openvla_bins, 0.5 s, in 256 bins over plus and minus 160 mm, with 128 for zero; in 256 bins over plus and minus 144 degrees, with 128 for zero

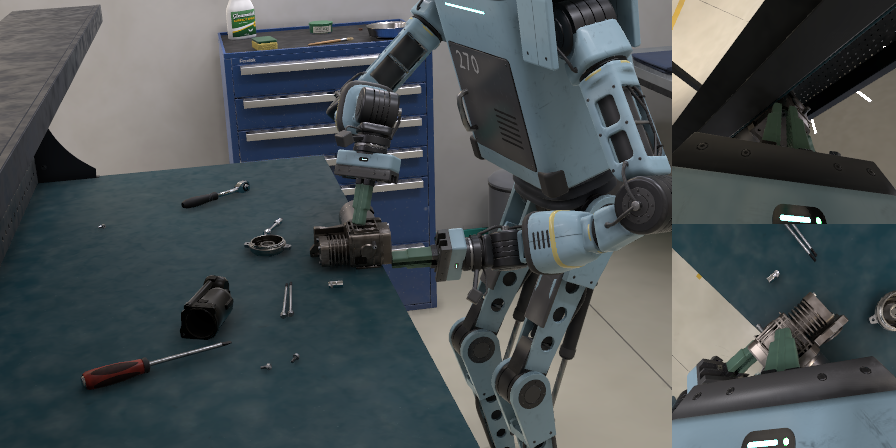R 43 -11 1793, -16 99 -5, -90 -12 42, 0. L 115 66 1803, -99 8 -6, 1 -57 -82, 9. Base. Camera 697, -5 -94 -34

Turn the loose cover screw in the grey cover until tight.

128 128 128 128 128 128 0 128 128 128 73 133 124 0 128 128 128
